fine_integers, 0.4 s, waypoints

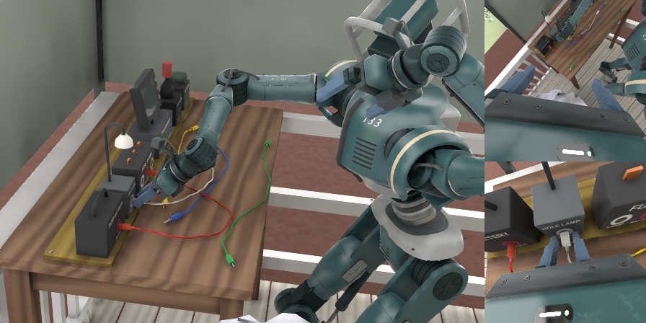R 620 -133 876, 66 -27 -70, -38 -92 0, 28. L 307 297 1301, 38 -63 -67, -91 -13 -39, 110. Base. Camera 812 1298 1747, -27 -85 -46, -96 26 7
61971,-13345,87576,27103,-5401,11452,2828,30708,29745,130110,19062,-19292,11635,11000,0,0,0

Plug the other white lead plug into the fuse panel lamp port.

57660,-15886,91302,26328,-7332,10847,2528,30712,29743,130105,19061,-19291,11635,11000,2,-1,0
